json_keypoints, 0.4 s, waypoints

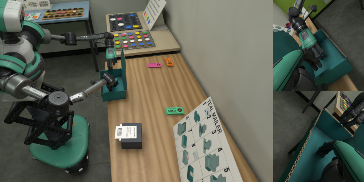R 524 -38 817, 7 0 -100, 7 100 1, 67, tips 15 6 124, 24 87 125, 6 89 125, -10 41 65, -21 40 58. L 534 126 900, 0 -10 -99, 3 99 -10, 40, tips 15 -19 124, 23 -74 125, 7 -74 125, -10 -41 65, -21 -39 59. Base. Camera 573 -974 1706, 10 71 -70, 99 -16 -3
{"right": {"points": [515.5, -38.5, 937.0, 520.4, -81.6, 817.0, 526.9, 5.2, 817.6], "thumb": [15.4, 5.7, 124.2], "index": [23.9, 86.9, 125.2], "middle": [6.3, 88.5, 125.2], "ring": [-9.6, 40.8, 64.8], "little": [-20.9, 39.6, 58.0]}, "left": {"points": [533.7, 138.9, 1019.0, 534.6, 156.5, 896.5, 532.7, 96.5, 902.8], "thumb": [15.3, -18.9, 124.0], "index": [23.5, -74.4, 124.9], "middle": [6.7, -74.2, 124.9], "ring": [-10.1, -41.0, 65.1], "little": [-21.4, -38.5, 58.9]}, "base": [0.0, 0.0, 0.000]}

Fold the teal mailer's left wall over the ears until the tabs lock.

{"right": {"points": [515.5, -37.8, 926.4, 520.0, -84.2, 807.4, 526.5, 3.4, 805.9], "thumb": [14.7, 6.1, 124.3], "index": [23.9, 88.4, 125.5], "middle": [6.3, 88.7, 125.2], "ring": [-9.6, 40.8, 64.9], "little": [-21.4, 39.7, 57.3]}, "left": {"points": [533.7, 179.4, 1009.0, 534.1, 172.1, 885.4, 534.3, 114.2, 903.7], "thumb": [15.1, -19.0, 124.0], "middle": [7.1, -73.8, 125.0], "ring": [-10.1, -40.0, 65.7], "little": [-20.7, -38.7, 58.4]}, "base": [-0.1, 0.1, 0.001]}
